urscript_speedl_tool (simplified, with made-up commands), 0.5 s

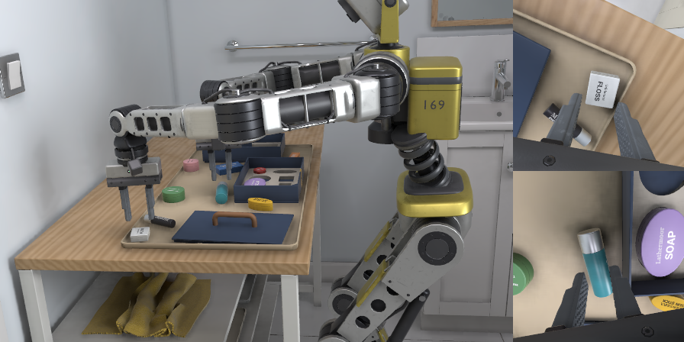R -112 467 1418, 0 100 0, 100 0 3, 27. L -279 476 1200, 1 100 0, -100 1 -4, 39. Base. Camera 534, -2 31 95, 100 5 0

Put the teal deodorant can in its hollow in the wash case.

right: speedl(in_tool([0.001, -0.003, 0.010, 0.00, 0.00, 0.00]), a=5)
right: rq_move(173)
left: speedl(in_tool([0.010, 0.004, 0.004, 0.00, 0.00, -0.05]), a=5)
left: rq_move(165)
set_base([0.000, 0.000, 0.000])
